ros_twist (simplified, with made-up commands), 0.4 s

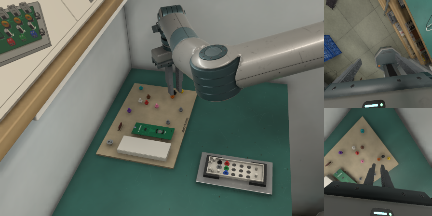R 208 -788 61, -1 1 -100, -92 39 1, 20. L 413 155 324, 0 0 -100, 0 -100 0, 128. Base. Camera 921 -188 785, -55 -52 -65, -65 76 -5

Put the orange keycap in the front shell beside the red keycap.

right_twist: {linear: {x: -0.009, y: -0.019, z: -0.021}, angular: {x: 0.00, y: 0.00, z: 0.00}}
right_gripper: {position: 0.020}
left_twist: {linear: {x: 0.000, y: 0.000, z: 0.000}, angular: {x: 0.00, y: 0.00, z: 0.00}}
left_gripper: {position: 0.128}
cmd_vel: {linear: {x: 0.000, y: 0.000}, angular: {z: 0.000}}
